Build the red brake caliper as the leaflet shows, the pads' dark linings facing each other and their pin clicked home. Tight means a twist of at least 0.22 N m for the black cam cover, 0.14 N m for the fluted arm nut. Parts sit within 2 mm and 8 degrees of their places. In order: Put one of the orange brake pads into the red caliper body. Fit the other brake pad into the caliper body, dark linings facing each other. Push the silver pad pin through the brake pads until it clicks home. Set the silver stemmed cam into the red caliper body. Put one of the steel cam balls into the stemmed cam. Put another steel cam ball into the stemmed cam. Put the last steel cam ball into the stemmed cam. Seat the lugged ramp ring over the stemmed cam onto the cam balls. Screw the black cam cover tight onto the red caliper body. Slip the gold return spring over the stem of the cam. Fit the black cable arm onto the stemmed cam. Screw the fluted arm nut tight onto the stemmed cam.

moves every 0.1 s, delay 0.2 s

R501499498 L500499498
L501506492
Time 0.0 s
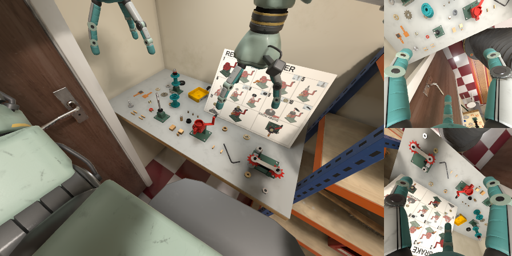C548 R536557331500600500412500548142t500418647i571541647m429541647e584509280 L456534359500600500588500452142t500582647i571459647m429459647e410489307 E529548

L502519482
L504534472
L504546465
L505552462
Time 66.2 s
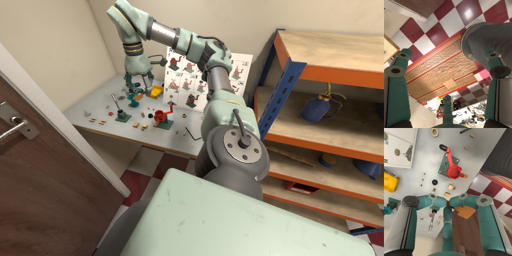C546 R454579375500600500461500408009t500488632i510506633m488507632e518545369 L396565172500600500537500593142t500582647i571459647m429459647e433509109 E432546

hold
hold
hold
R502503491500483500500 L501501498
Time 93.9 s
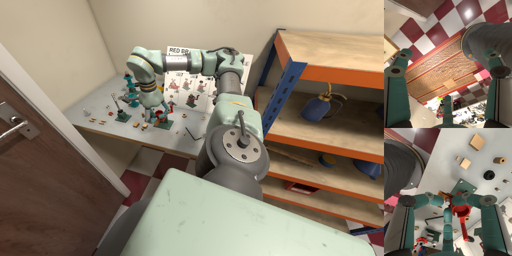C546 R462605364500600500528500596019t500483632i515508633m485509632e531550368 L396565172500600500537500593142t500582647i571459647m429459647e433509109 E432546

R500476498
R500482498
hold
hold
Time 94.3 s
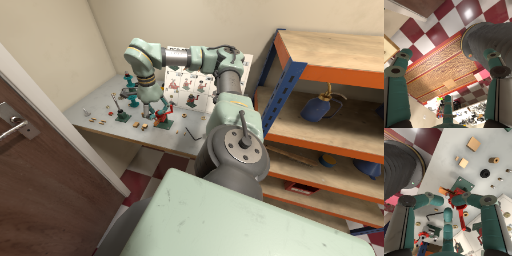C546 R462598364500600500528500596018t500483632i515508633m485509632e530548368 L396565172500600500537500593142t500582647i571459647m429459647e433509109 E432546

hold
hold
R501500498
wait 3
R493487499500502500500
R484474499500504500500
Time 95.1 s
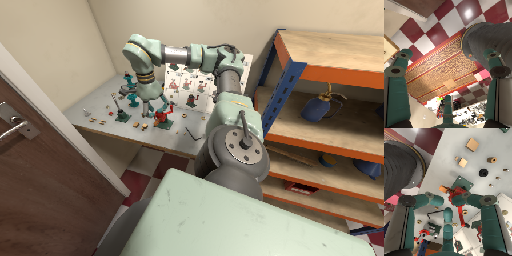C546 R462597364500600500528500596018t500483632i515508633m485509632e530548368 L396565172500600500537500593142t500582647i571459647m429459647e433509109 E432546

R474461499500507500500
R468457498500508500500e468479501
R466461498500508500500
R469468498500507500500
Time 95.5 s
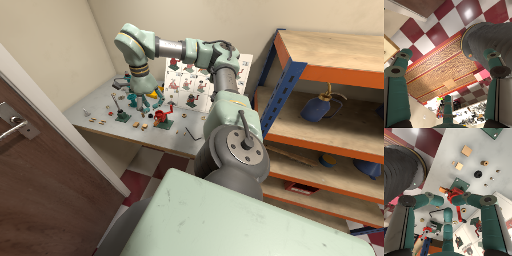C546 R456588364500600500534500594018t500483632i515508633m485509632e523544369 L396565172500600500537500593142t500582647i571459647m429459647e433509109 E432546

R479480498
R489489498
hold
hold
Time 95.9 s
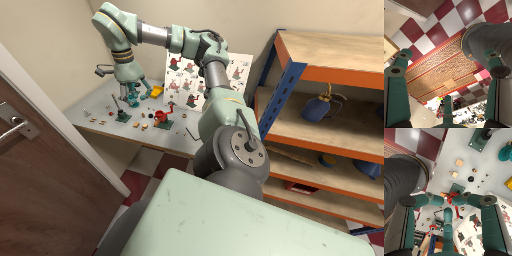C546 R448580364500600500539500592018t500483632i515508633m485509632e514539368 L396565172500600500537500593142t500582647i571459647m429459647e433509109 E432546

hold
R500500498
B503499500
B510498500
B521496500
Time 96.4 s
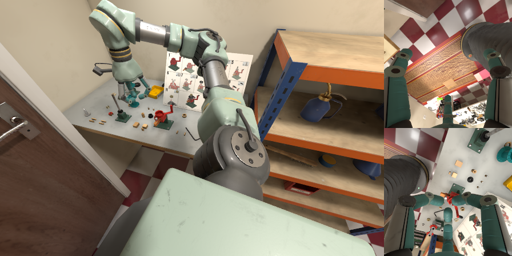C546 R448580364500600500539500592018t500483632i515508633m485509632e514539368 L396565172500600500537500593142t500582647i571459647m429459647e433509109 E432546

B533494500
B544491500
R498502501 B551490500
B555489500
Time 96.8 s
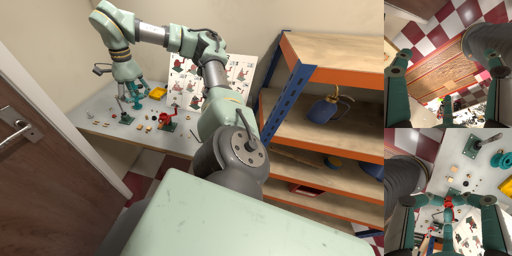C546 R447579364500600500539500592018t500483632i515508633m485509632e514539368 L396565172499600500537500593142t500582647i571459647m429459647e434509109 E432546

B557489499
B556489499
B552490498
B545490499
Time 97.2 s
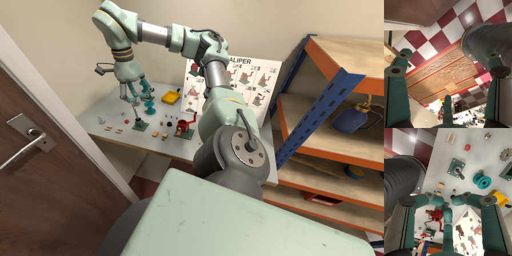C546 R449579366500600500539500592018t500483632i515508633m485509632e518539371 L398566173500600500537500593142t500582647i571459647m429459647e435508112 E432546

B537491499
B527493500
B515496500
hold
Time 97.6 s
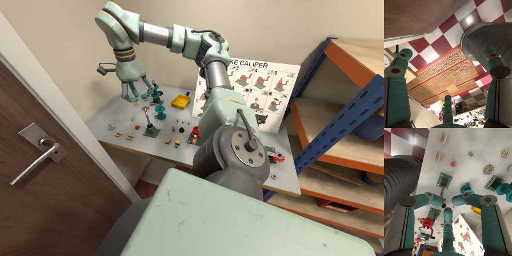C546 R450580367501600500539500592018t500483632i515508633m485509632e519539371 L398565175500600499537501593142t500582647i571459647m429459647e435507113 E432546

hold
hold
hold
hold
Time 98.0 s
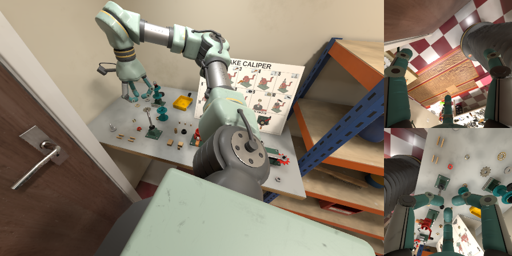C546 R450579367500600500539500592018t500483632i515508633m485509632e517539372 L398565174499600500537500593142t500582647i571459647m429459647e434507114 E432546

hold
hold
hold
hold
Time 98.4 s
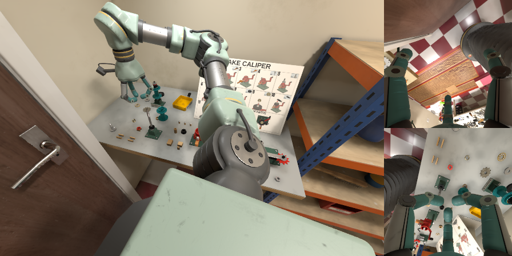C546 R449580367500600500539500592018t500483632i515508633m485509632e517539371 L397565175500600500537500593142t500582647i571459647m429459647e434507114 E432546

hold
hold
hold
R486504500500504500500t500498500i502501500m498501500
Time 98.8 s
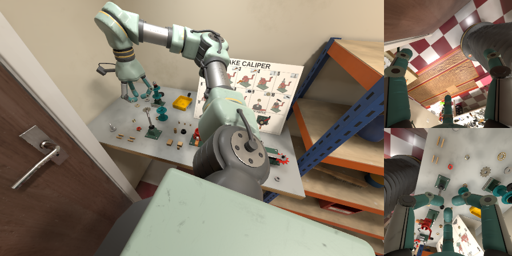C546 R449580367500600500539500592018t500483632i515508633m485509632e517539372 L397565175500600500537500593142t500582647i571459647m429459647e434507114 E432546

R471510500500508500500
R454519500500514500500i501501500
R445526500500518500500
R442531500500521500500
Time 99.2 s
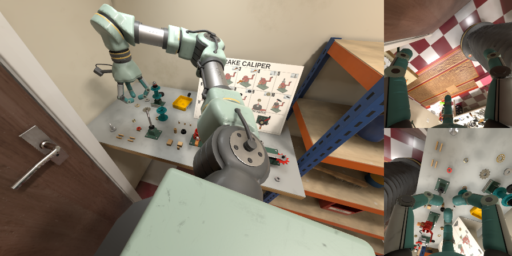C546 R442582367500600500545500589022t500481632i516509633m484510632e510539372 L397565175500600500537500593142t500582647i571459647m429459647e433507114 E432546

R441533500500523501500
R442534500501523501500
R443534500501523501500
R446535500501520500500
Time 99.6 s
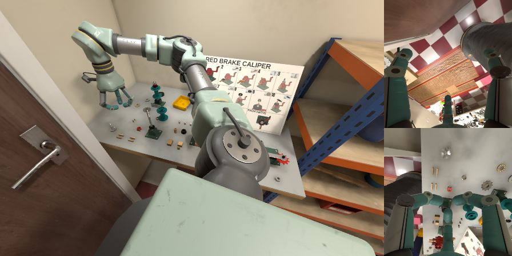C546 R426591368501600499562500578022t500481632i516509633m483510632e498542370 L397565175500600500537500593142t500582647i571459647m429459647e434507114 E432546

R451536500500517500500
R466535500500511501500
R482532500
R495522500501503501500
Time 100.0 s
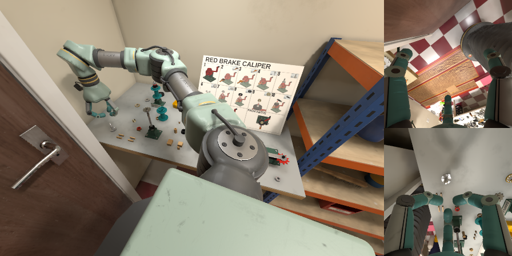C546 R408604368501600499579500562022t500481632i516509633m483510632e478549364 L398565175500600500537500593142t500582647i571459647m429459647e434507114 E432546

hold
hold
hold
hold
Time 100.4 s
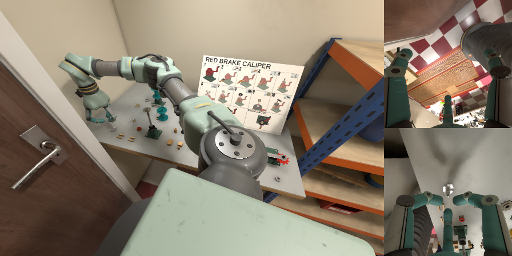C546 R406610368500600500580500560022t500481632i516509633m483510632e476552363 L398565175500600500537500593142t500582647i571459647m429459647e434507114 E432546

hold
hold
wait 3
R502498501
hold
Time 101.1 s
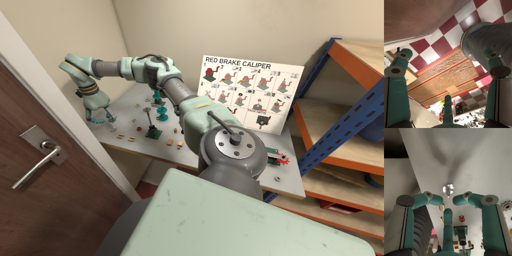C546 R406610368500600500580500560022t500481632i516509633m483510632e476553363 L398565175500600500537500593142t500582647i571459647m429459647e434507114 E432546

hold
R501498500
hold
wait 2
R501508499
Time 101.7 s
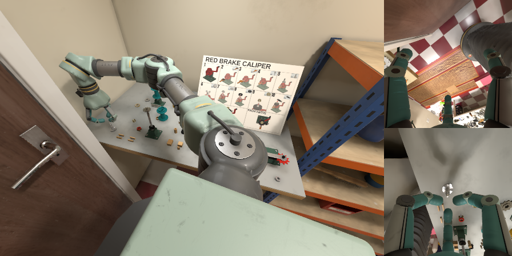C546 R406610368500600500580500560022t500481632i516509633m483510632e477553363 L398565175500600500537500593142t500582647i571459647m429459647e434507114 E432546

R501517499500499500500
R501525499
R501525499
R501523500
R501518500
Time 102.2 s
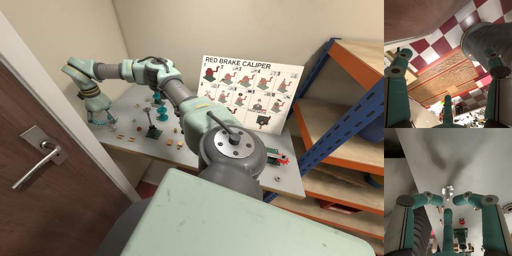C546 R406615368500600500580500560022t500481632i516509633m483510632e476556363 L398565175500600500537500593142t500582647i571459647m429459647e434507114 E432546

R501512500
hold
hold
hold
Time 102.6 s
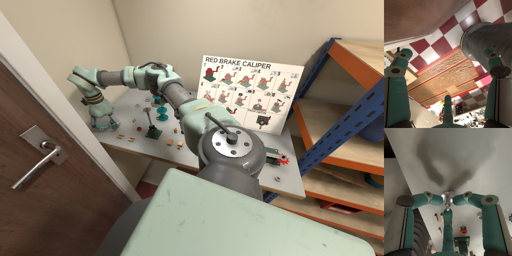C546 R406621368500600500580500560022t500481632i516509633m483510632e476558363 L398565175500600500537500593142t500582647i571459647m429459647e434507114 E432546

hold
Rt500505500i496498500m504498500
hold
Rt500505500i496497500m504498500
Rt500504500i495497500m504497500
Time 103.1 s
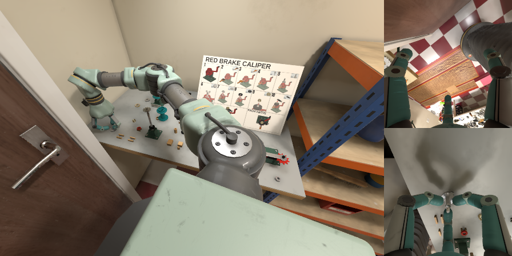C546 R406621368500600500580500560016t500485632i514508633m486508632e476559363 L398565175500600500537500593142t500582647i571459647m429459647e434507114 E432546

Rt500504500m504497500
Rt500504500i495498500m504497500
Rt500500499i498499499m501500500
Rt500502498i496498496m503498497
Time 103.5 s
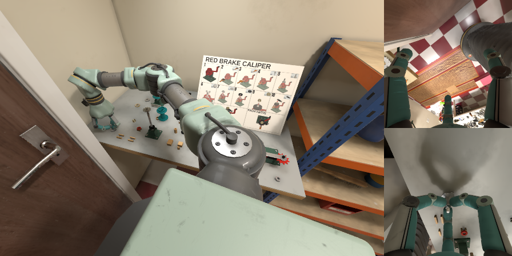C546 R406621368500600500580500560008t500488633i510506633m489506633e476559363 L398565175500600500537500593142t500582647i571459647m429459647e434507114 E432546

Rt500504497i493496494m506497495
Rt500505496m507496494
Rm507497495
hold
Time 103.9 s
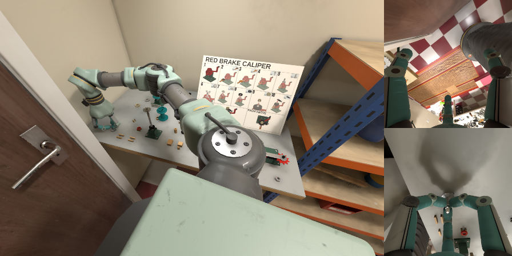C546 R406621368500600500580500560007t500489632i509505632m490506632e476559363 L398565175500600500537500593142t500582647i571459647m429459647e434507114 E432546

Rt500504498
Rm506497496
hold
hold
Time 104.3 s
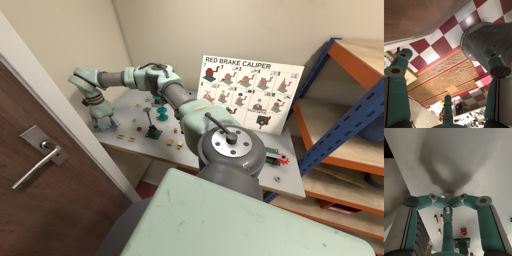C546 R406621368500600500580500560006t500489632i509506632m490506632e476559363 L398565175500600500537500593142t500582647i571459647m429459647e434507114 E432546

R501492499
R502485499
R507475498
R514467497
R526459496
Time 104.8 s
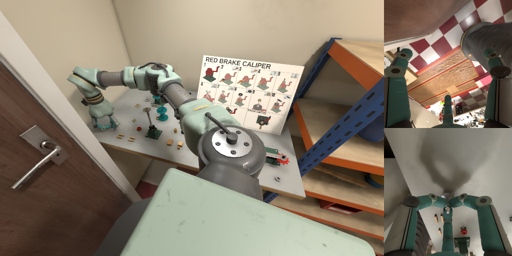C546 R406619368500600500580500560007t500489632i509506632m490506632e477557363 L398565175500600500537500593142t500582647i571459647m429459647e434507114 E432546

R537455494500501500500
R546452493
R551452491499502500500
R552452491499502500500
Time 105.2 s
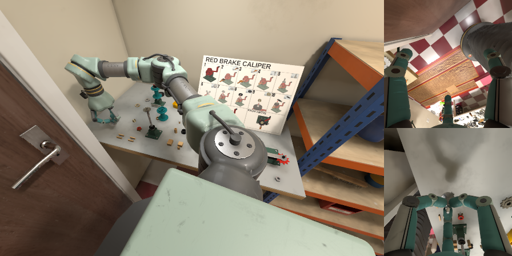C546 R414607367500600501580500560007t500489632i509506632m490506632e486550367 L398565175500600500537500593142t500582647i571459647m429459647e434507114 E432546

R553453491
R552454491500502499500i494495495
R551456491
R547461491
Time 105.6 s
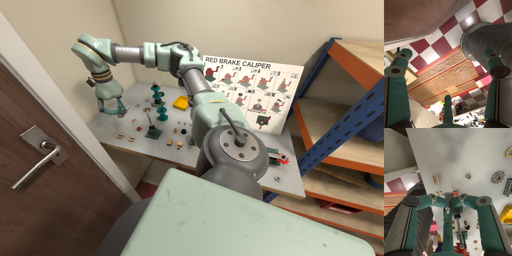C546 R429593364499600500581500559006t500489632i509506632m490506632e501544371 L398565175500600500537500593142t500582647i571459647m429459647e434507114 E432546

R542469492
R529480494499501500500
hold
hold
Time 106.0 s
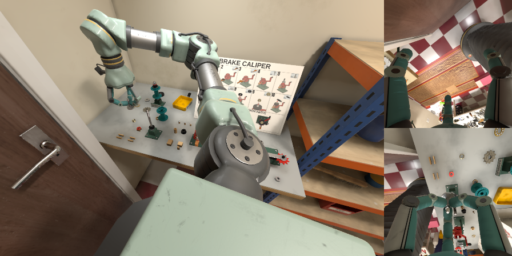C546 R444581362500600500582500558006t500489632i509505632m490506632e512540372 L397565175500600500537500593142t500582647i571459647m429459647e434507114 E432546

hold
hold
hold
B497500500
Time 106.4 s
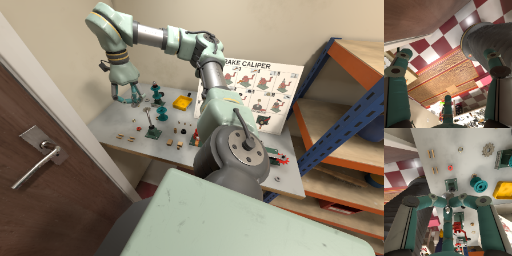C546 R446580361500600500582500557006t500489632i509505632m490506632e513540372 L397565175500600500537500593142t500582647i571459647m429459647e434507114 E432546

B487499500
B472497500
B458495500
B446494500
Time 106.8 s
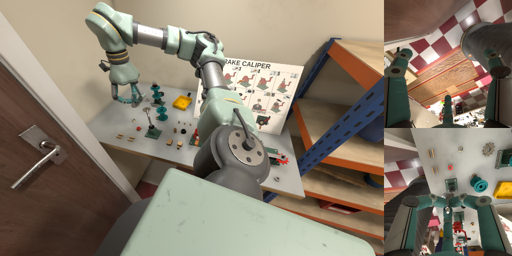C546 R446580361500600499582500557006t500489632i509505632m490506632e515540371 L398566175500600500537500593142t500582647i571459647m429459647e435507114 E432546

B438494500
B434494500
B436494500
B441494500
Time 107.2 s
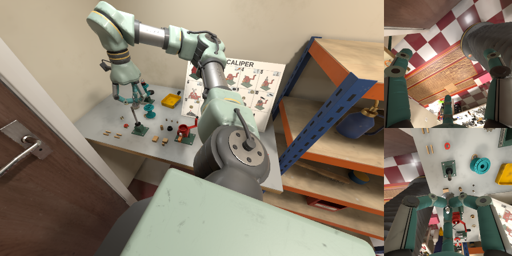C546 R447579361500600500582501557006t500489632i509505632m490506632e517540371 L398565174499600500537500593142t500582647i571459647m429459647e437507112 E432546

R497500501 B450495500
B461496499
B475497499
B489499500
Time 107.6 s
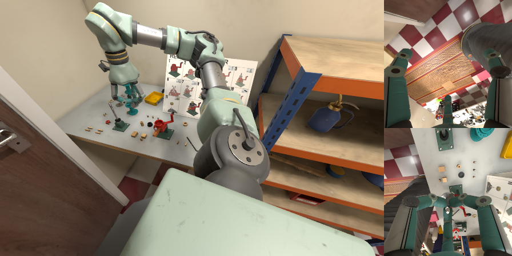C546 R445580362500600500582501557006t500489632i509505632m490506632e513540372 L397565175499600500537500593142t500582647i571459647m429459647e434507114 E432546

hold
hold
hold
hold
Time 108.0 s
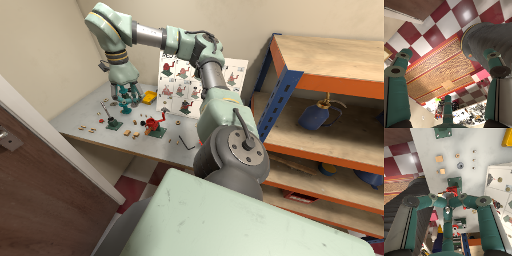C546 R445580362500600500582500557006t500489632i509505632m490506632e512540372 L397565175500600500537500593142t500582647i571459647m429459647e433507115 E432546

hold
hold
hold
hold
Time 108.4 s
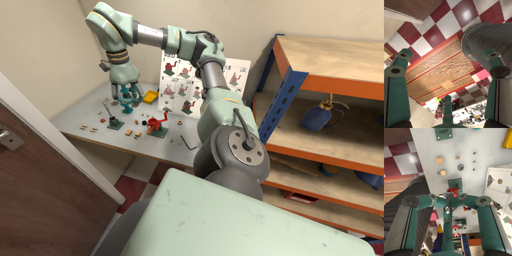C546 R446580362500600500582500557006t500489632i509505632m490506632e513540372 L398565175499600500537500593142t500582647i571459647m429459647e434507114 E432546

hold
Rt500504497i495496496
hold
hold
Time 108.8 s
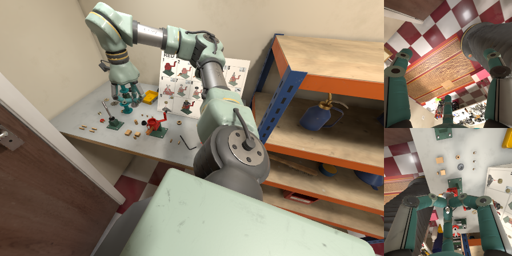C546 R446580362500600500582500557006t500489632i509505632m490506632e513540372 L397565175500600500537500593142t500582647i571459647m429459647e434507114 E432546

R502499499500503500500
R505499499500516500500
R509501498500531500500
R512503498500545500500
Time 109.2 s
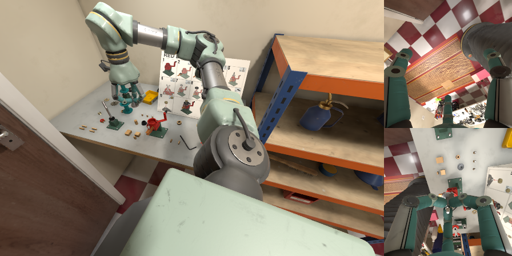C546 R446580362500600500583500556006t500489632i509505632m490506632e513540372 L397565175500600500537500593142t500582647i571459647m429459647e434507114 E432546

R513505498500553500500
R513506498500557500500
R512507498500559500500
R511507498500560500500
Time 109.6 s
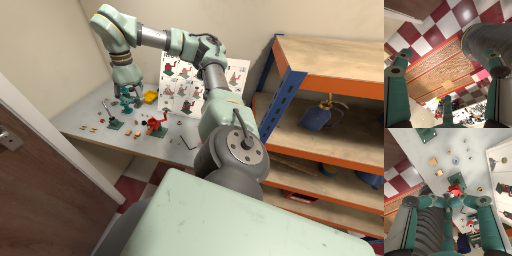C546 R449581361500600500599500513006t500489632i509505632m490506632e516543372 L397565175500600500537500593142t500582647i571459647m429459647e434507114 E432546

R510507498500560499500
R510507498500560499500
R511508498500559499500
R511508498500559500500
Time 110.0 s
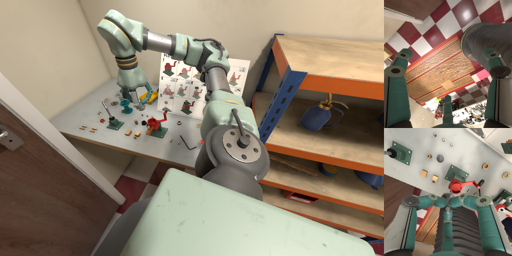C546 R452584361500600500587500451006t500489632i509505632m490506632e519546373 L397565175500600500537500593142t500582647i571459647m429459647e434507114 E432546

R511508498500559500500
R511509498500560500500
R510510498500559500500
R509513498500556500500
